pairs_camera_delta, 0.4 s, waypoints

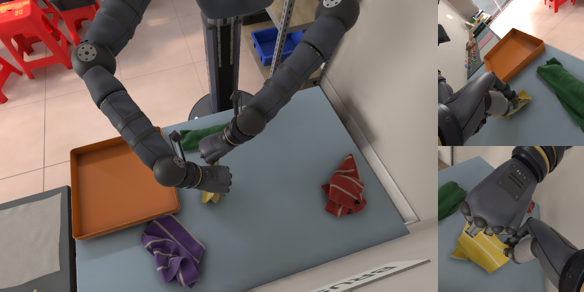R -4 112 755, 3 45 89, 98 -17 5, 0, tips 15 32 125, 23 47 124, 6 47 124, -10 43 56, -22 42 51. L -19 30 798, 3 45 89, 98 -17 5, 0, tips 14 -34 125, 24 -49 125, 7 -49 126, -10 -43 56, -22 -42 51. Base. Camera 847, -3 -45 -89

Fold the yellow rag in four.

R: position x=-24 y=-9 z=-26 rotation rx=-0.1 ry=-0.8 rz=-1.5 grip=+1 thumb thumb_x=+1 thumb_y=+17 thumb_z=-5 index index_x=-2 index_y=-5 index_z=-2 middle middle_x=+0 middle_y=-4 middle_z=-2 ring ring_x=+0 ring_y=+0 ring_z=+0 little little_x=+0 little_y=+0 little_z=+0 | L: position x=-27 y=-9 z=-26 rotation rx=-0.1 ry=-0.9 rz=-1.6 grip=-1 thumb thumb_x=+3 thumb_y=-19 thumb_z=-6 index index_x=-2 index_y=+8 index_z=-2 middle middle_x=-1 middle_y=+10 middle_z=-5 ring ring_x=+0 ring_y=+0 ring_z=+0 little little_x=+0 little_y=+0 little_z=+0 | base forward=+0 left=+0 turn_left=+0.0
